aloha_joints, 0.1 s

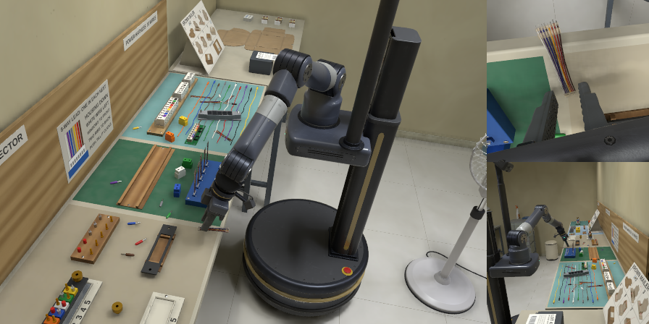R joints -68 71 48 -21 52 69, 363 591 25, 34 7 -94, -20 98 1, 27. Torso joints 516. Base. Camera 165 1489 922, 9 -80 -59, -98 -17 8
[-1.192, 1.232, 0.829, -0.371, 0.910, 1.200, 0.25, 0.516, 0.000, 0.000, 0.000]

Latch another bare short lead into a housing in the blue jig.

[-1.193, 1.253, 0.825, -0.377, 0.892, 1.208, 0.25, 0.516, 0.000, 0.000, 0.000]
